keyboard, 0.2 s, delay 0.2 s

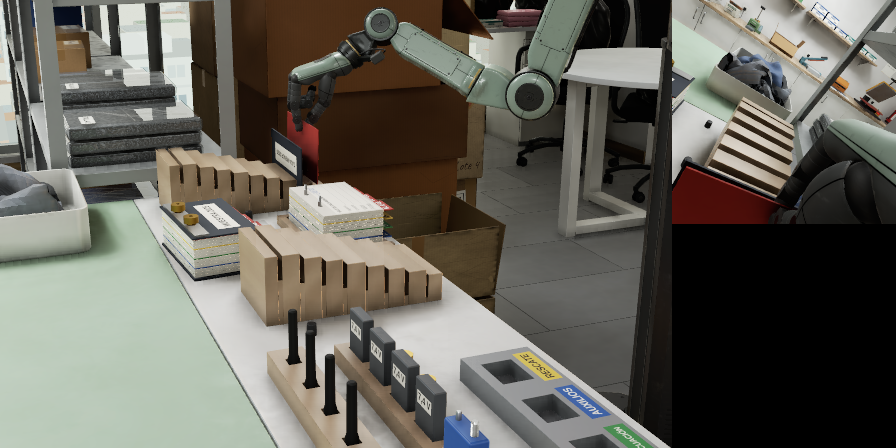R -72 421 1981, -22 97 -6, -97 -22 -10, 0, tips 19 50 148, 23 63 150, 8 53 78, -13 50 70. Base. Camera 583, 0 31 95, 100 1 0

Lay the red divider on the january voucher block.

> d8 r38 s22
